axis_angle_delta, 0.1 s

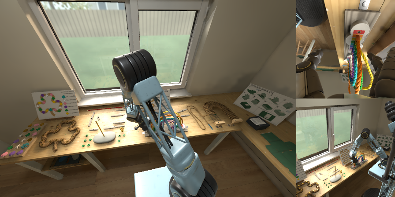R 511 48 108, -2 -58 -82, 100 -4 0, 140, tips 0 -83 176, 30 125 157, 0 80 178, -30 125 157. Base. Camera 24 188 905, 75 -14 -65, -19 -98 0

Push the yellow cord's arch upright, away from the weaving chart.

position: 0.0 -0.4 -0.1; gripper: 14.0; thumb: 0.0 0.0 0.0; index: 0.0 0.0 0.0; middle: 0.0 0.0 0.0; ring: 0.0 0.0 0.0
base: 0.0 0.0 0.0
